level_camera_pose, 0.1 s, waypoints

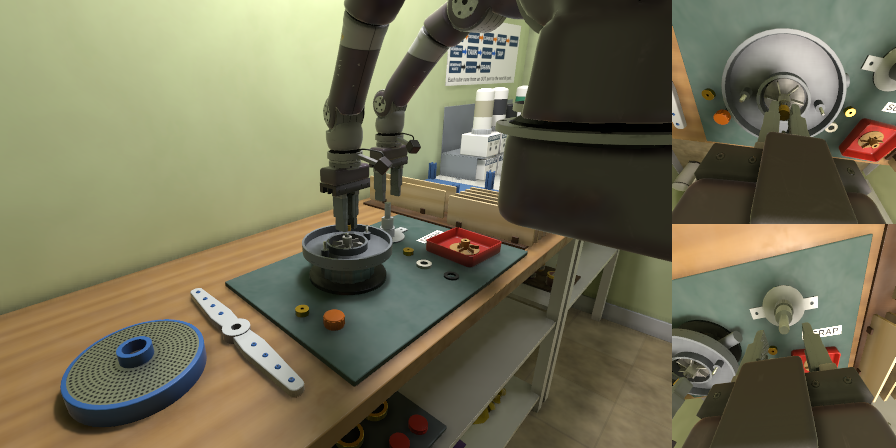R 127 270 917, 0 100 0, 74 0 67, 50. L 13 273 714, 0 100 -1, 74 0 67, 16. Base. Camera 1266, -1 36 93, 100 3 0
R532567479500600500574500567050 L503568429500600499574500567016 B500500500

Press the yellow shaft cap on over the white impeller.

L504569428500600499574501567007
